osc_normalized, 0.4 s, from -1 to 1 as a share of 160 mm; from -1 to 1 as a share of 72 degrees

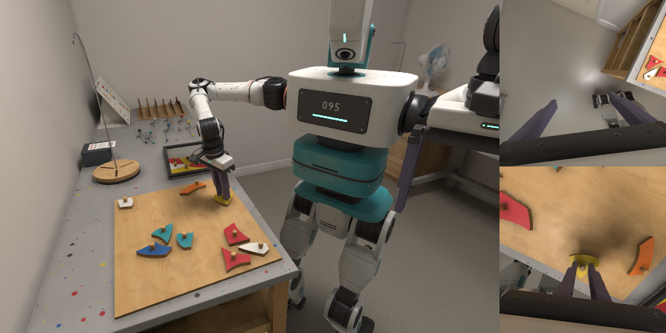R 272 -306 38, -15 1 -99, -11 -99 0, 26. L 409 318 310, 0 0 -100, 0 -100 0, 128. Base. Camera 850 295 573, -69 -57 -46, -63 78 -2

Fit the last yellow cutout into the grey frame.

[0.000, 0.000, 0.000, 0.000, 0.000, 0.000, 1.00, 0.000, 0.000, 0.000, 0.000, 0.000, 0.000, -1.00, 0.000, 0.000, 0.000]
